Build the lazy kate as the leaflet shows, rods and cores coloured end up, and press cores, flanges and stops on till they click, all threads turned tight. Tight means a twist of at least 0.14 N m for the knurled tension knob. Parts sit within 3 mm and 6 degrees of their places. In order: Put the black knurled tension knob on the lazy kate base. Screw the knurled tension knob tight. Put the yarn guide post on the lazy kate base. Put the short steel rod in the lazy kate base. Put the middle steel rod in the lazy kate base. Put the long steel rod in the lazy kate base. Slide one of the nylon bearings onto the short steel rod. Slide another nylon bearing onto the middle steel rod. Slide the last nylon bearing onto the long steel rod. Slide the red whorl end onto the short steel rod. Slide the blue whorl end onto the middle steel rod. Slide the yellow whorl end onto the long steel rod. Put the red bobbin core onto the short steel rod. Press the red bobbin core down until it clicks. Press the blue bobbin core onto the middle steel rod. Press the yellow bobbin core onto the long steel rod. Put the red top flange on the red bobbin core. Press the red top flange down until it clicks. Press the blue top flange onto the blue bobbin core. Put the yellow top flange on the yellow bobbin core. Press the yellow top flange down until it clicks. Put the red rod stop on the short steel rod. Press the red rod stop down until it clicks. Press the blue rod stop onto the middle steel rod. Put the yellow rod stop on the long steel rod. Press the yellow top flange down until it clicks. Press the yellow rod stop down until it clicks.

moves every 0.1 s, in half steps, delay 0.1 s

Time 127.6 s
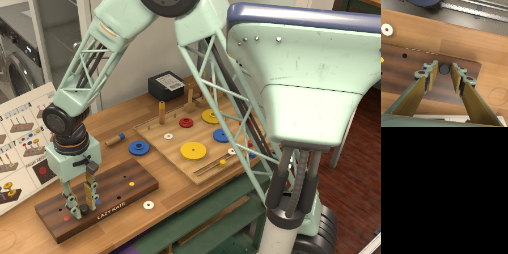C538 R430733452500600500428500431029e496554427

hold
hold
R500500500500504500500
R500500500500530500500
R500500500500562500500
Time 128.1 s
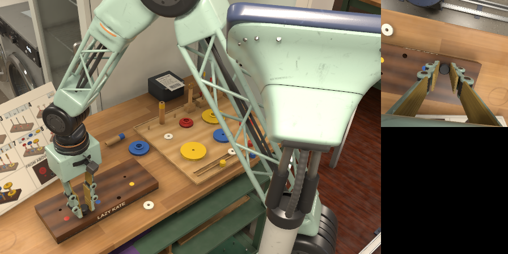C538 R430733452500600500426500433028e496554427

R500500500500582500500
R500500500500586500500
R500500500500586500500
R500500500500586500500
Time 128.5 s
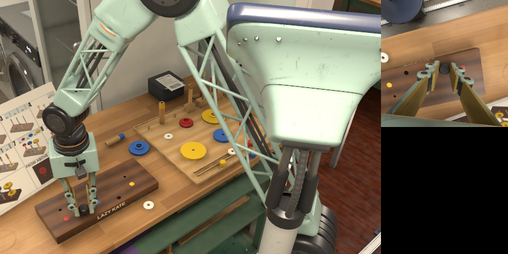C538 R430733452500600500401500484028e496554427

R500498500500586500500
R500498500500586500500
R500498500500586500500
R500498500500586500500
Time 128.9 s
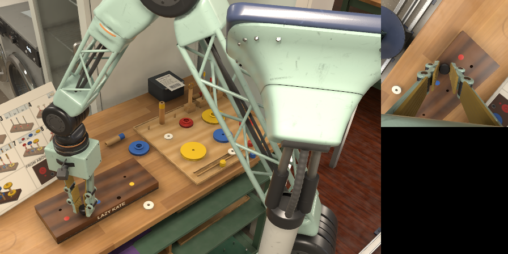C538 R430733452500600500410500544028e496554427

R500498500500586500500
R500498500500586500500
R500498500500586500500
R500498500500586500500
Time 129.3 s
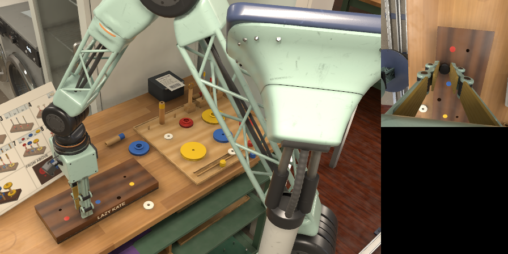C538 R430733452500600500453500588028e496554427

R502498500500586500500
R502498500500586500500
R502498500500586500500
R502498500500586500500
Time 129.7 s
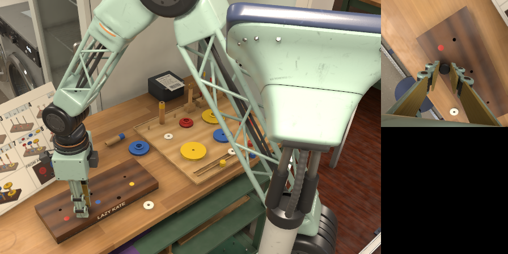C538 R430733452500600500512500599028e496554427

R502498500500586500500
R502498500500586500500
R500498500500586500500
R500498498500588500500
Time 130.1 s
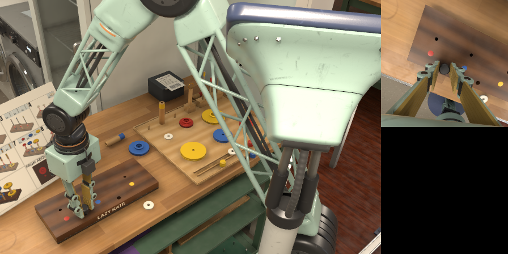C538 R430733452500600500568500574028e496554427

R500498498500588500500
R500498498500586500500
R500498500500586500500
R500498500500586500500
